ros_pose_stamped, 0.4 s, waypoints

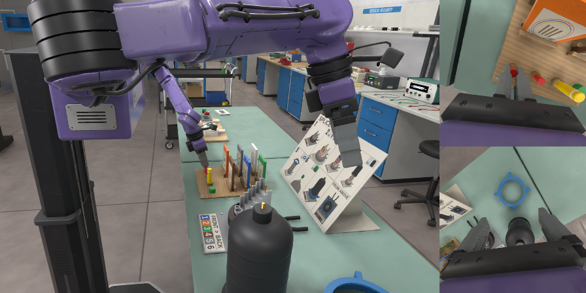R 532 -416 394, 32 -12 -94, -35 -94 0, 94. L 343 278 44, 29 6 -95, 20 -98 -1, 12. Base. Camera 250 -860 583, 13 92 -38, 99 -13 2
right_pose: {position: {x: 0.5324, y: -0.4159, z: 0.3944}, orientation: {x: 0.969, y: -0.173, z: 0.172, w: 0.029}}
right_gripper: {position: 0.0940}
left_pose: {position: {x: 0.3433, y: 0.2782, z: 0.0440}, orientation: {x: -0.984, y: -0.100, z: -0.149, w: 0.018}}
left_gripper: {position: 0.0123}
base: {forward: 0.0000, left: 0.0000, turn_left: 0.000}

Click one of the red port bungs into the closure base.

right_pose: {position: {x: 0.5321, y: -0.4160, z: 0.3946}, orientation: {x: 0.969, y: -0.173, z: 0.172, w: 0.029}}
left_pose: {position: {x: 0.3668, y: 0.2337, z: 0.1156}, orientation: {x: -0.983, y: -0.107, z: -0.150, w: 0.018}}
left_gripper: {position: 0.0000}
base: {forward: 0.0000, left: 0.0000, turn_left: -0.001}
